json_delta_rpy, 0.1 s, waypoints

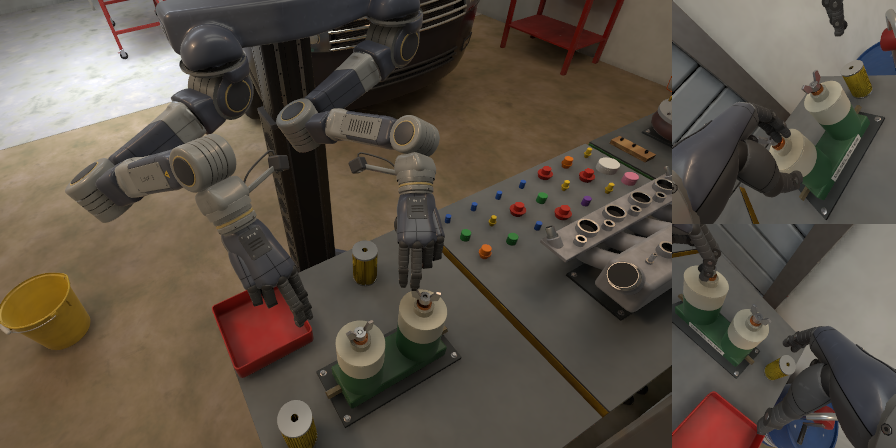R 501 -277 1091, 0 0 -100, 98 21 0, 96, tips 15 -12 123, 24 105 124, 6 106 125, -10 40 66, -21 39 60. L 540 -57 1047, 22 -12 -97, -83 50 -25, 48, tips 15 -14 124, 23 -76 125, 6 -78 125, -10 -40 66, -21 -39 60. Base. Camera 880 -346 1622, -63 29 -72, 47 88 -6

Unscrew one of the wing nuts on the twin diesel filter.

{"right": {"position": {"x": 1.1, "y": -0.1, "z": -0.1}, "thumb": {"thumb_x": -0.1, "thumb_y": 0.3, "thumb_z": 0.1}, "index": {"index_x": -1.4, "index_y": 0.3, "index_z": -0.1}, "middle": {"middle_x": -0.7, "middle_y": 0.0, "middle_z": 0.0}, "ring": {"ring_x": -0.1, "ring_y": 0.0, "ring_z": 0.2}, "little": {"little_x": -0.1, "little_y": -0.3, "little_z": 0.2}}, "left": {"position": {"x": 12.0, "y": -5.6, "z": -0.6}, "rotation": {"roll": 0.1, "pitch": 0.2, "yaw": -0.3}, "grip": 0.51, "thumb": {"thumb_x": 0.2, "thumb_y": -0.5, "thumb_z": 0.0}, "index": {"index_x": 0.7, "index_y": -1.2, "index_z": 0.0}, "middle": {"middle_x": 0.5, "middle_y": -1.9, "middle_z": 0.2}, "ring": {"ring_x": -0.1, "ring_y": 0.4, "ring_z": -0.1}, "little": {"little_x": -0.4, "little_y": -0.3, "little_z": -0.9}}, "base": {"forward": -0.1, "left": -0.1, "turn_left": 0.0}}
